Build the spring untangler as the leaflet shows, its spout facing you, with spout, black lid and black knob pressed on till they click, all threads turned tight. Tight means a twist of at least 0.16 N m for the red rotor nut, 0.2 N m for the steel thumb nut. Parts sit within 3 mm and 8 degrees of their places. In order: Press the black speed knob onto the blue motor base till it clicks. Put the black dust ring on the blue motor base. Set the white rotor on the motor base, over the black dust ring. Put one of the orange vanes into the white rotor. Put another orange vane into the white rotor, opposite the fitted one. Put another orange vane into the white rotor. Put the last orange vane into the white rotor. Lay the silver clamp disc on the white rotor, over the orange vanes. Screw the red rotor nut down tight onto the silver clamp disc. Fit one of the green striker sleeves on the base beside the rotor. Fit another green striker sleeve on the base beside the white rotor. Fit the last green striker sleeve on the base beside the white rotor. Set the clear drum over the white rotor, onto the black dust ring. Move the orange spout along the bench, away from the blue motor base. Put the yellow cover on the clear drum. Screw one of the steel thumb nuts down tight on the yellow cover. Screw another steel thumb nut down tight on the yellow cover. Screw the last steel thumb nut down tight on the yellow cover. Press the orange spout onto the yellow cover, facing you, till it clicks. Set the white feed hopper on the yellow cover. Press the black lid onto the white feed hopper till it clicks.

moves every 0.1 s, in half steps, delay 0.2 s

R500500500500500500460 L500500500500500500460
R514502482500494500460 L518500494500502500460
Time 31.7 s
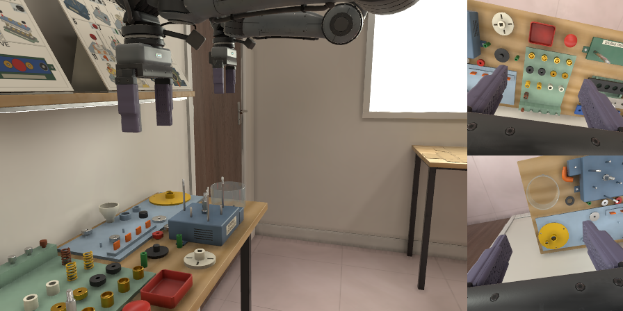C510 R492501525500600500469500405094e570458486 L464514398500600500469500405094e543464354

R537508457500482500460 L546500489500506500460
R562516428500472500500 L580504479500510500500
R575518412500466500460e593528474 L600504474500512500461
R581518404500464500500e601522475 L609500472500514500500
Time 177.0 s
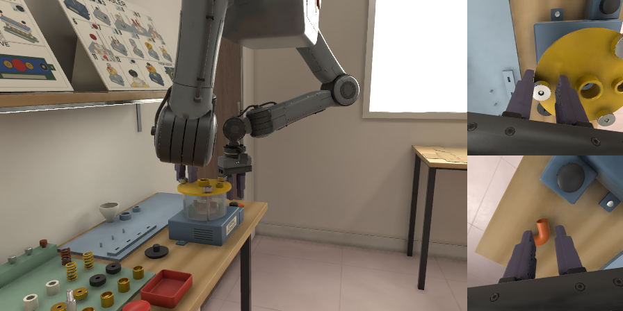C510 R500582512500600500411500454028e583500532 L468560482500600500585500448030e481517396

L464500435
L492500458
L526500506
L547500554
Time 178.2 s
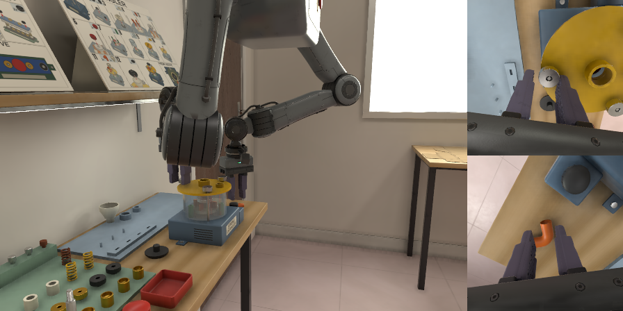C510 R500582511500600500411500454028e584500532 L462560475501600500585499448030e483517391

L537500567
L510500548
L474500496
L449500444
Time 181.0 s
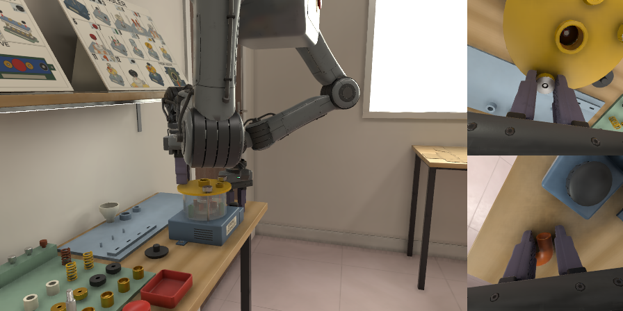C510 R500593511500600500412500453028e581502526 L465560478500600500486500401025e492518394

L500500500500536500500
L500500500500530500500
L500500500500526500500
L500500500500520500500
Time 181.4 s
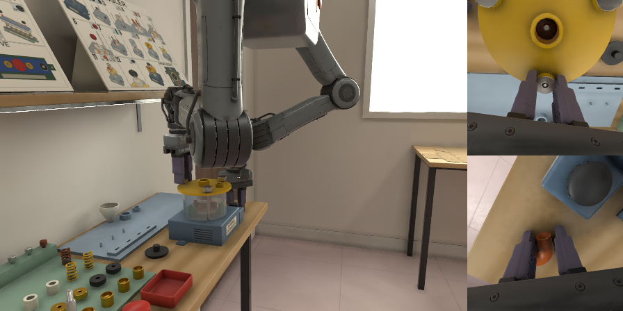C510 R500593511500600500412500453028e581502526 L465560478500600500452500413024e494518394

hold
hold
R500500500500498500472 L500500500500502500510
L500500500500502500508
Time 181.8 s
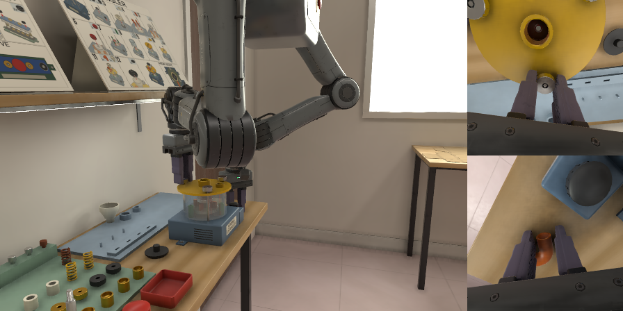C510 R500593511500600500412500453028e581502526 L465560478500600500441500420024e496518394

hold
hold
hold
hold
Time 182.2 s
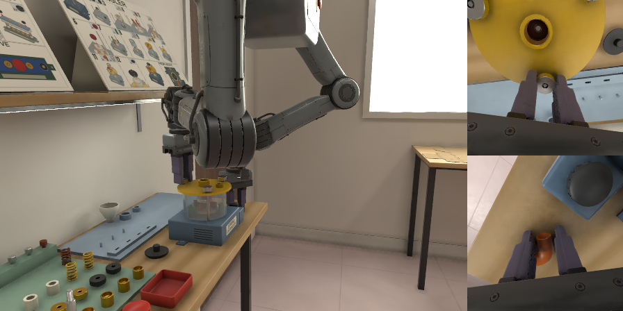C510 R500593511500600500412500452024e581502526 L465560478500600500440500420029e496518394

R500496500 L500494500
R500478500500502500500 L501468498e487500499
R501460498 L497450486500496500535
R501454492501498507500 L488468445501488503500
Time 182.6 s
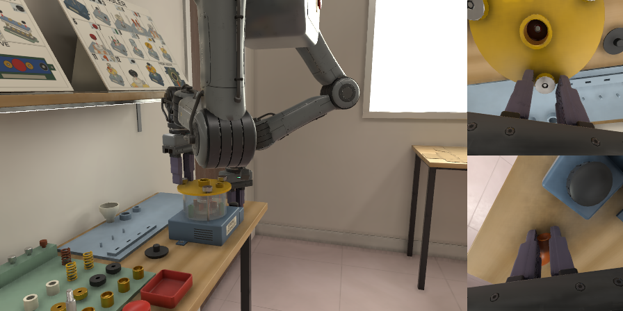C510 R500593511500600500412500452017e582502526 L465559478500600500440500420032e496518394

R506454481501494518500 L478500406503482503500
R515452459502486538500e514460608 L460520392502478505500
R523446445501478555500e520448604 L441534406502478505500
R524436447496472561500e532436578 L429560440502482505500
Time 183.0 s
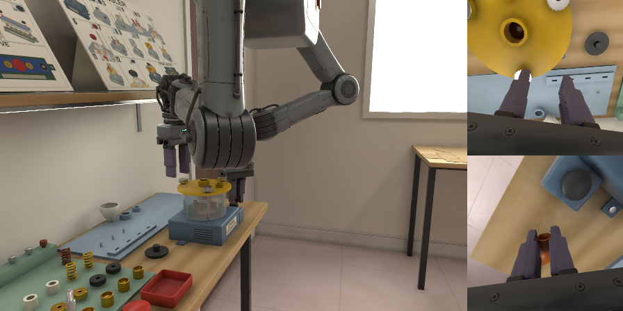C510 R500583509493600501413495451017e584499536 L462553467499600501446500416047e497516385

R519430443487468562500e534430564 L425584471502484505500
R511428437480466559500e514438571 L414584499502484505500
R502428434471464555500e490450576 L400568521502482505500
R489432433461460547500 L393538549501480507500
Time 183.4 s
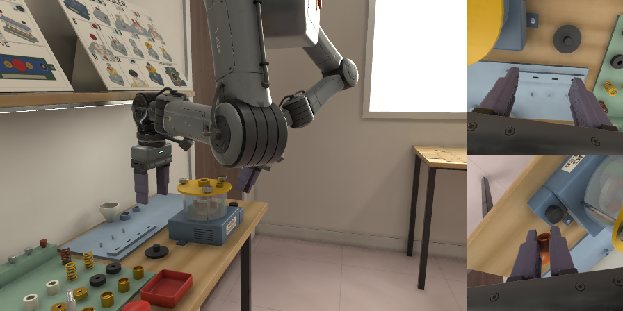C510 R505570497453588492434459437017e590486555 L448566453495600503459500409067e506515381

R482434434453458539500 L397514572501478507500
R477440441450456531500e448490563 L405502588501476507500
R477448445447456523500 L419500596501476507500
R477464451443456513500 L435504599501478507500
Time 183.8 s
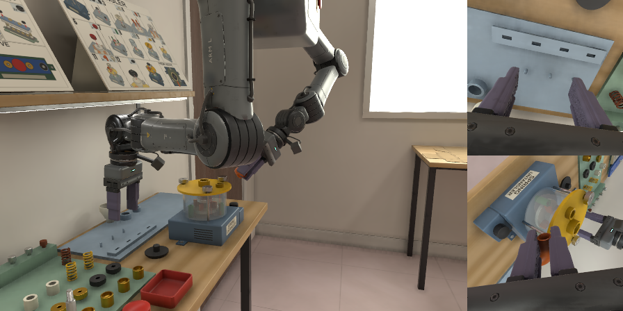C510 R504555483434560456473425439017e584478571 L426575462491600503473500404067e495518397

R477480456442456504500 L450508594501482507500
R479492463446458499500 L467510573500486504500
R481498468451462497500 L483510547501490503500
R486502477465470496500 L493506521
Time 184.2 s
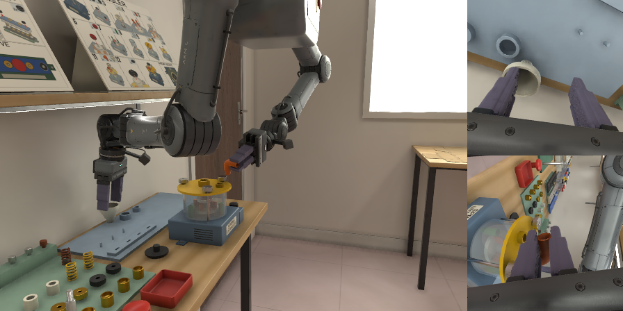C510 R499547472448526419498404471017e572483578 L411577483486599501490500401067e478516415

R489502485477480497500 L500502506
R494500493487490499500
L502500501
hold
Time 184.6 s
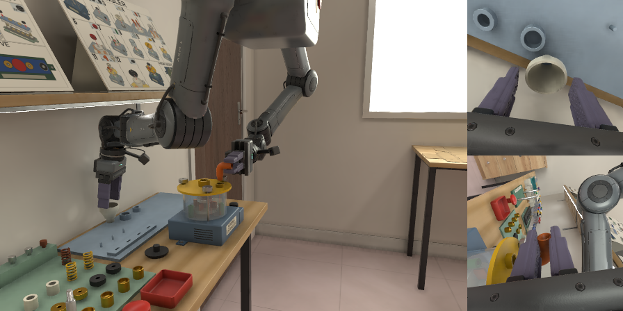C510 R496546467468502405499400498017e560493575 L409578489484599501494500400067e475514421

hold
R499508497 L499508497
R501516498499498497500 L500518496
R503518499 L499520497
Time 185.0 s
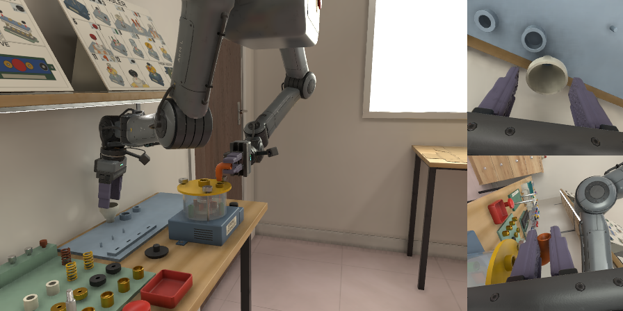C510 R495546467469500405499400500017e559494574 L409578489484599501494500400067e475514421

R500518500 L500514500
R498520499 L500508500
R500518500
R500514500
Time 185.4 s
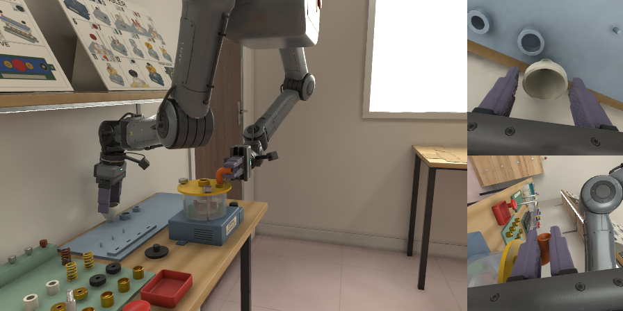C510 R496550466470500405498400500017e558496573 L409582489484599501494500400067e476514422

hold
R498508499
R498502499
hold
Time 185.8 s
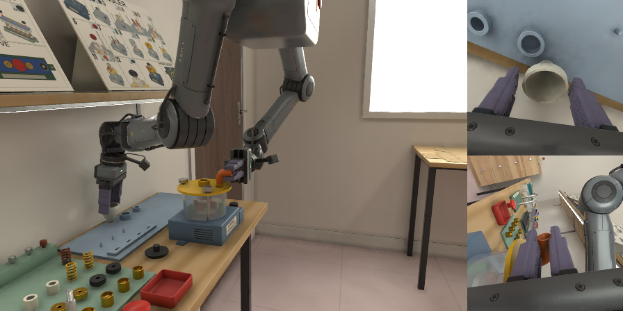C510 R496551466470498405500400502017e557497572 L409582489484599501494500400067e476514422

hold
R498502499503500499510 L500498500500500500460
R498502499503500499508 L500500500500500500460
L498500499500500500460
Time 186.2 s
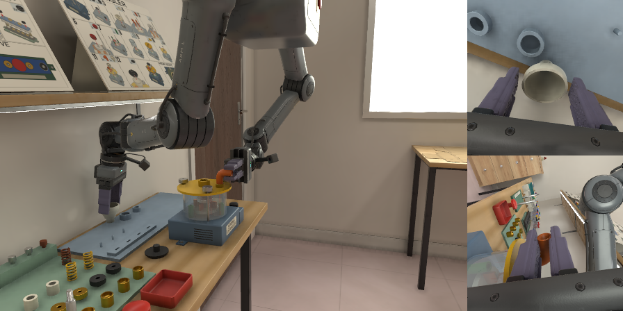C510 R496551466470499405499400501017e558496572 L409582489484599501494500400067e476514422

L498500499500500500460
L500500500500500500490
L500500500500500500490
R501498503 L500496500500500500490
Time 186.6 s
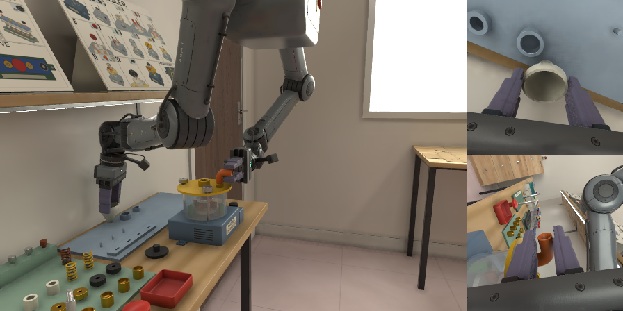C510 R496551466470500405499400500025e558496572 L409582489485599501494500400055e476514422

R508498527 L500478500
R516500550504502502500 L503462497
R515502552523510507500 L518468484500508500500
R509502536543518516500 L537482463500516500500
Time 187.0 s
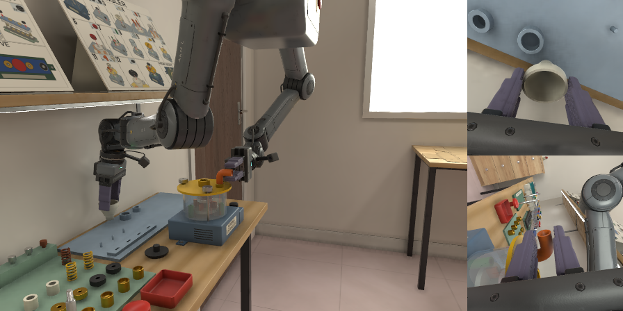C510 R497551470470501405499400500025e558495574 L409579489484599501494500400055e476514421

R509502525555524519500 L564494440498524499500
R504502526560526518500 L586500429498532499500
R502508536564528513500 L600500431500534500500
R502514548565528505500 L604492442500534500500
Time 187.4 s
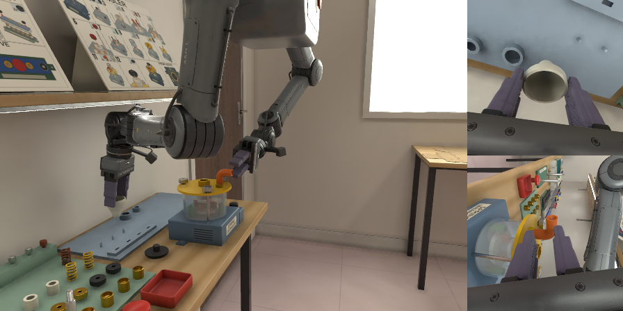C510 R499551478456527415507406466025e567483581 L419575479484599503480500402055e481517410

R502518557564528492500 L602468458500532500500
R500520563563528483500 L595442475500528500500
R499520565561526473500 L581420488499524497500
R500520567557524463500e525532456 L569406496499522497500
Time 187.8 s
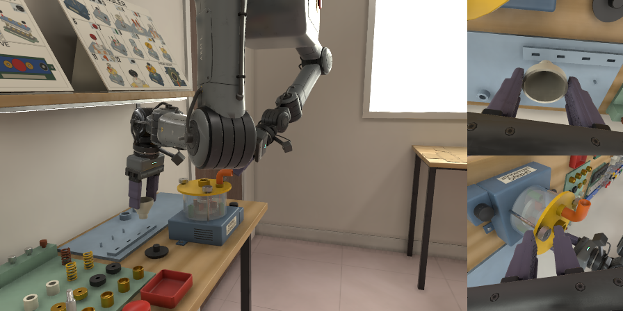C510 R499554489442562447496433426025e575474582 L442570468485599507456500410055e494517389

R501520570548522453500 L573410507498522499500
R503520566537520448500 L582426512498524499500
R502514548522514457500 L564456513500518500500
R498506525512506472500e498524478 L542484513501512498500
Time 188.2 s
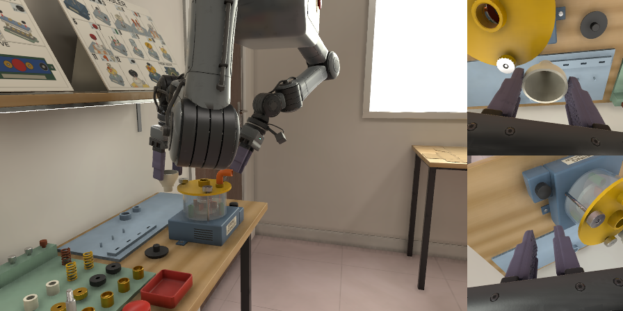C510 R500559504460590485468471410025e580479574 L459551467487599509441499419055e489514377

R495504517506504481500e531522446 L531496513501510498500
R495502513505504483500e561532391 L533496509500510500500
R500504520507504483500e571536341 L531494509500510500500
R504506521506506481500e554534329 L529494508500510500500
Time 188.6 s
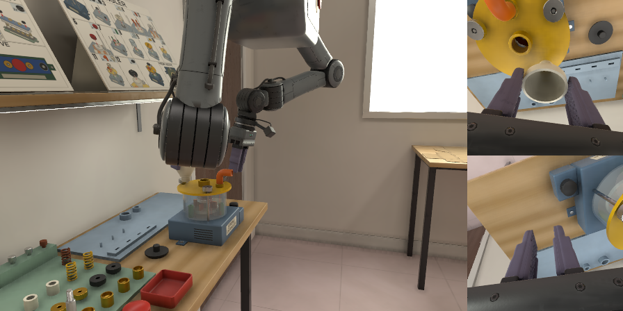C510 R499560510479598495459486410025e581485567 L469547470489599511433500426055e486514377

R506508522507506479500e520532344 L535496510500510500500
R503506519505504478500e489534374 L537498515500510500500
R499502513503504482500e480528422 L529500514500508500500
Re486514470 L517500507
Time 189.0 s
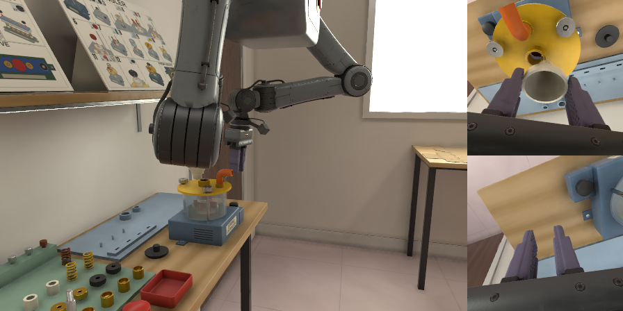C510 R501561514494600499454496411025e592493531 L476546472489599511427500431055e484514378

R500500500
hold
hold
L500506500
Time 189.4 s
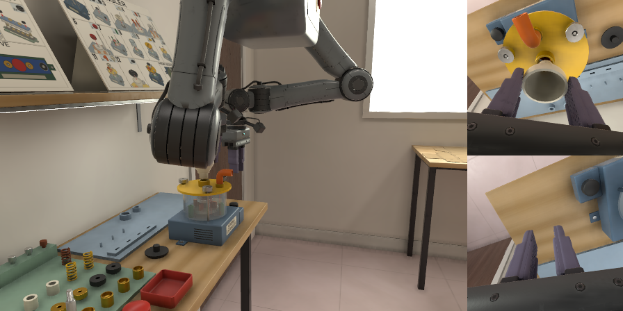C510 R501561515500600500453500412025e590496521 L479546473489599511426500433055e483514379

L500512500
L502516501
L502518501500502500500
L501516498
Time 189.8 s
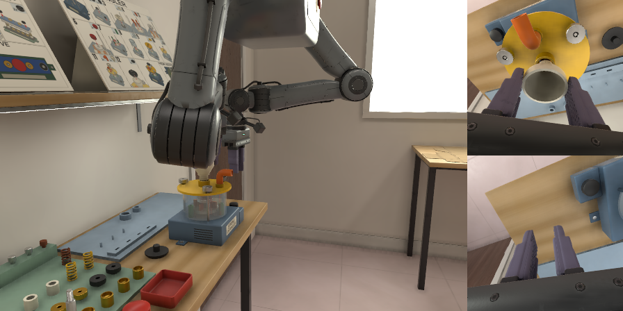C510 R501561515500600500453500412025e590496522 L479547473489599511426500433055e483514379

L500514500
L500508500
hold
hold
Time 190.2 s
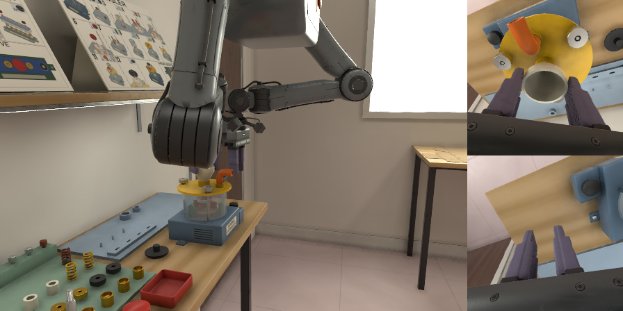C510 R501561515500600500453500412025e590496522 L479551473489599511425500434055e483514378

L500500500500500500510
L500500500500500500508
hold
hold
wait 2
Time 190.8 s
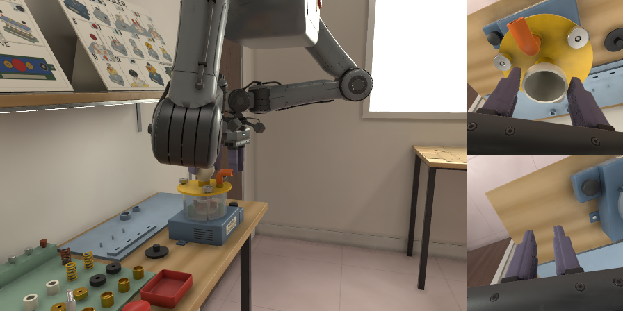C510 R501561515500600500453500412025e590496522 L479551473489599511425500434063e483514378

L498486499
L498460499
L484454482497486503464
L458474450489464506500
L437500426486450507500
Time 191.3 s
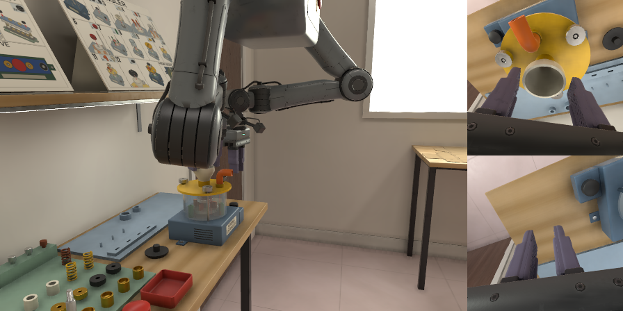C510 R501561515500600500453500412025e590496522 L479547473490599512425500434063e483514379

L432518418490444504500
L440542425494448500500
L452572439498456495500
L461592453504464491500
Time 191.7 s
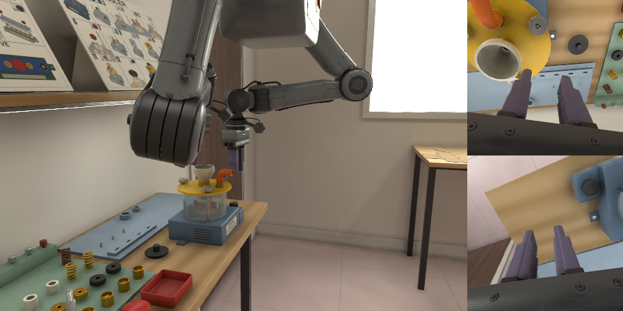C510 R501561515499600500453500412025e590496521 L467545459484599499452491413029e478510372

L466602462506470490500
L470602464506474490500
L473596467506476490500
R499500502 L479580472504480491500
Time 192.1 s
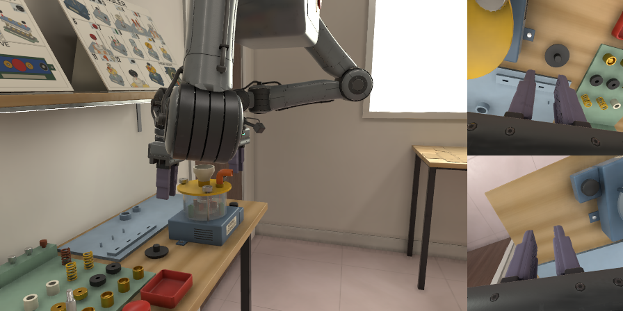C510 R501561515500600500453500412025e590496521 L458564448491600497478495403027e494510366

L486560481503486493500
L490536487502494496500
hold
L501502498500500500500
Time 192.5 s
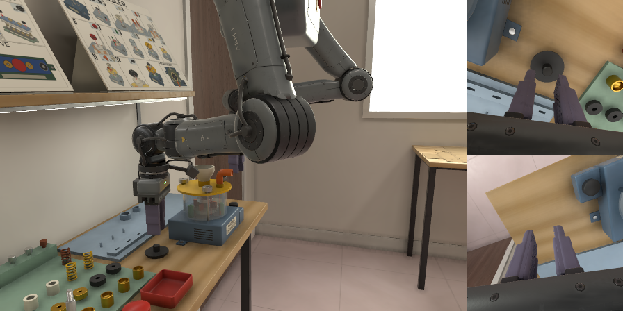C510 R501561516500600500453500412025e590496521 L453581442500600500493500400027e517512381

hold
hold
L501522503
L501540503
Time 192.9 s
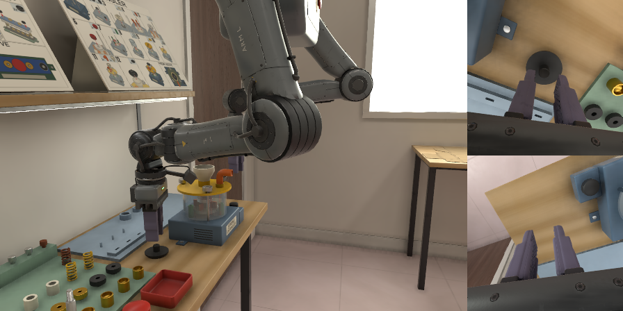C510 R501561515500600500453500412025e590496521 L453583441500600500494500400027e518512383

L504540502
L502530501500500500473
L501516498
L500504500
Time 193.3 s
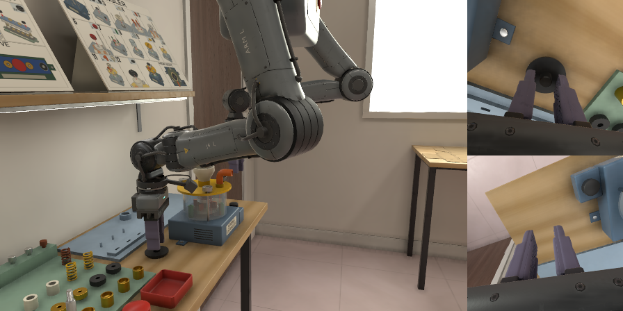C510 R501561516500600500453500412025e590496521 L453589442500600500494500400027e520513387

hold
hold
hold
L500496500
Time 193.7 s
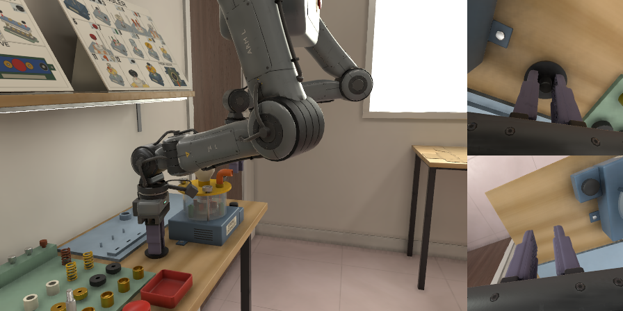C510 R501561515500600500453500412025e590496521 L453591442500600500494500400015e521513388

L500478500
L500458500
L503446503
L507440509503500499500
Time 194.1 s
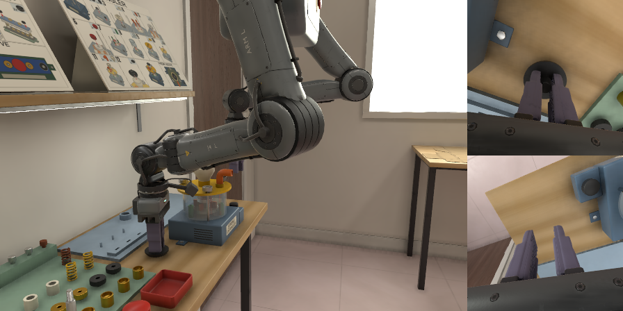C510 R501561516500600500453500412025e590496521 L453589442500600500494500400014e520513387

L520422526506502496500
L531402539508502492500
L535390545508502492500
L536386548505502493500
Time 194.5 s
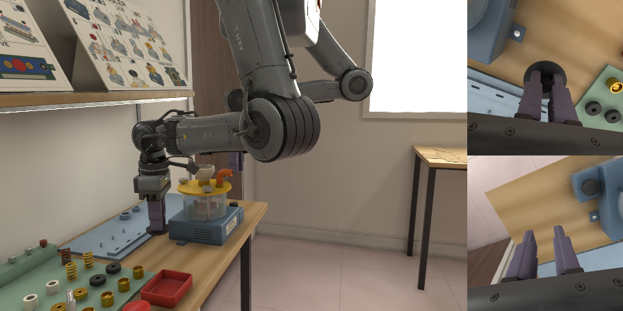C510 R501561515500600500453500412025e590496521 L456575444501600502494502400014e516512380

L543394557504502495500
L552408567502500496500
L563442578497498501500
L564476581491498505500
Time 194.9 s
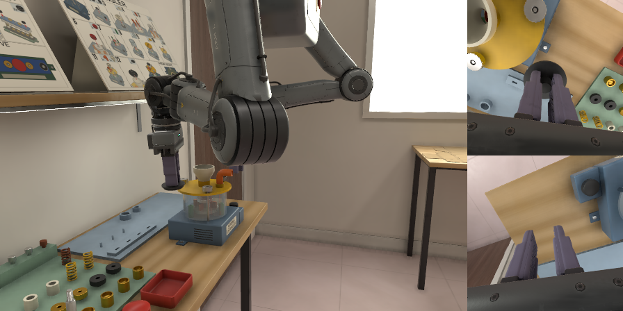C510 R501561515500600500453500412025e590496521 L464551455505600506493507400014e503513375

L552496567491498507500
L535502547493498506500
L519502523
hold
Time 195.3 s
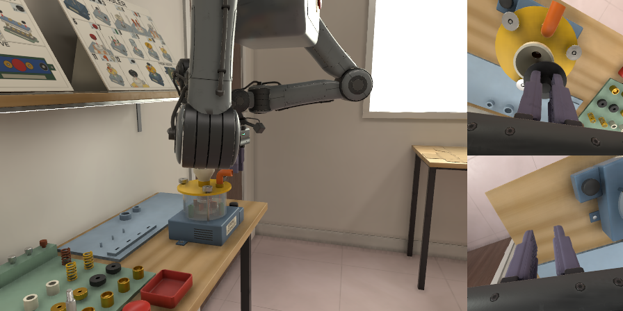C510 R501561516500600500453500412025e590496522 L477543470501600501494501400014e489516385

hold
hold
hold
hold
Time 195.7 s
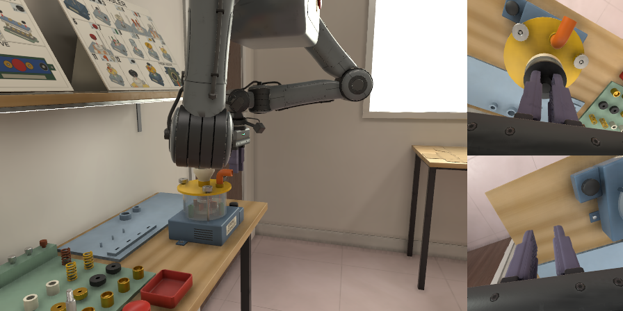C510 R501561515500600500453500412025e590496521 L479544473500600500494500400014e487517388

L502506501
L504512502
L504514502
L500514500
L500516500
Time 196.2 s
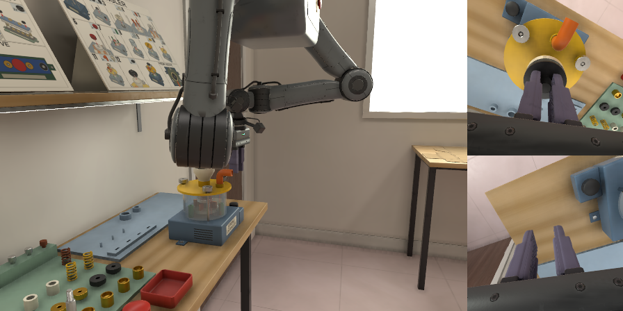C510 R501561515500600500453500412025e590496521 L480545474500600500494500400014e487517388

L500516500
hold
hold
L500506500
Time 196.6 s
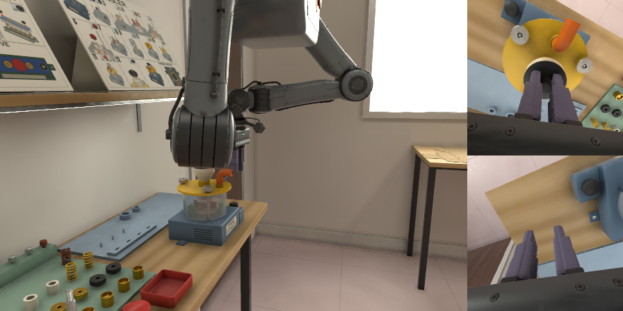C510 R501561515500600500453500412025e590496521 L480547474500600500494500400014e488516387

L500500500
hold
hold
L500500500500500500510
L500500500500500500508
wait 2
L500496500501500503500
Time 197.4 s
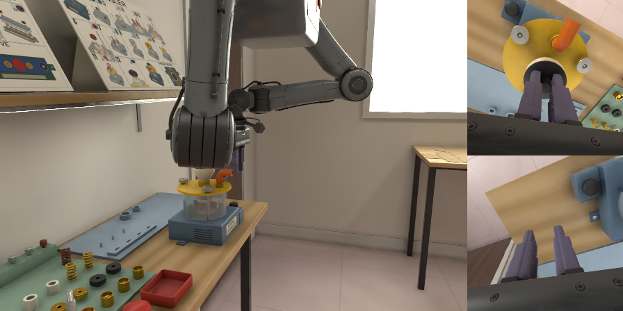C510 R501561515500600500453500412025e590496521 L480547474500600500494500400014e488517387

L496476498501500509500
L489460491501500518500
L470470464501500524500
L453492435501500524500
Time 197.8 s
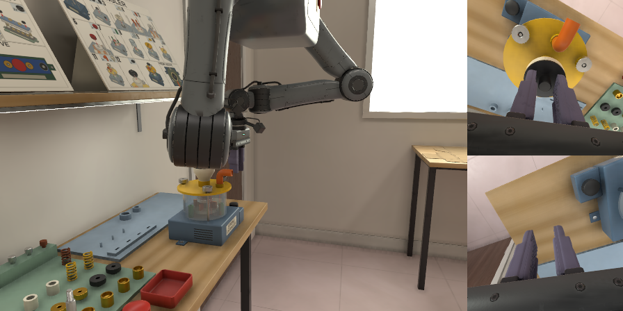C510 R501561515500600500453500412025e590496521 L479545473497600500495500400022e485516387

L447516419500500520500
L448530418500500515500
L452534424500500511500
L458534435501500509500
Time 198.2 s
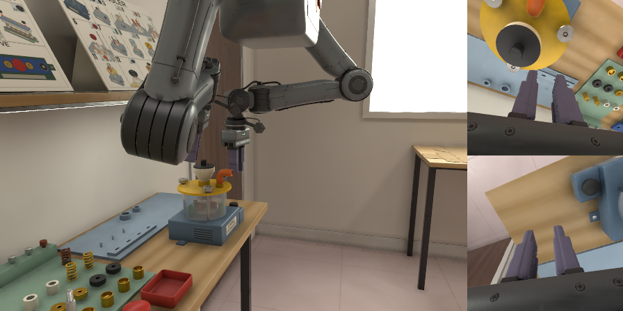C510 R501561515499600500453500412025e590496521 L470543462480598501495500400022e473510373

L471526451
L479516467500500504500
L491508485
hold
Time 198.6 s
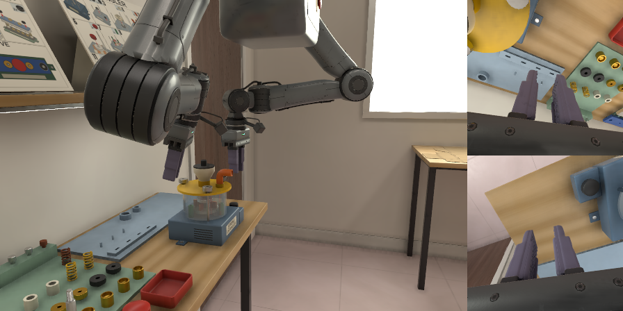C510 R501561515499600500453500412025e590496521 L461549447474596501495500400022e471500356

hold
L500500500
hold
hold
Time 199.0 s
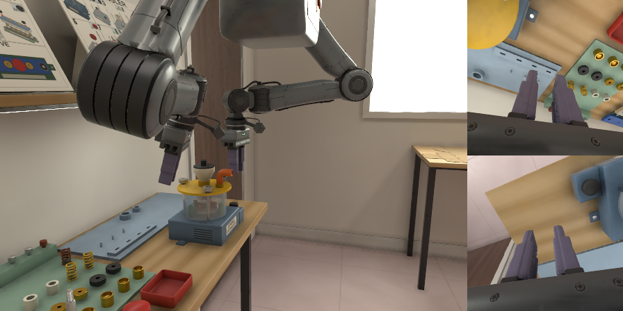C510 R501561515500600500453500412025e590496521 L460550445472596502495500400022e470498354

hold
hold
hold
hold
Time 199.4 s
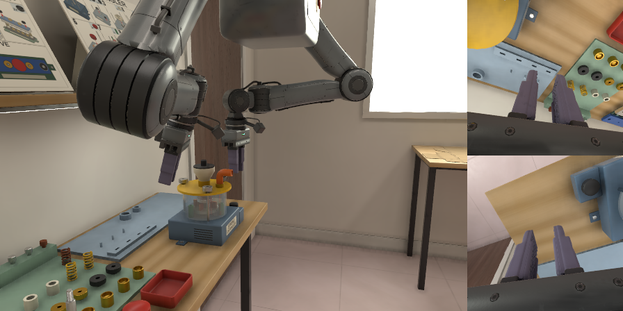C510 R501561515500600500453500412025e590496521 L460550445472596501495500400022e470498354

hold
hold
hold
hold
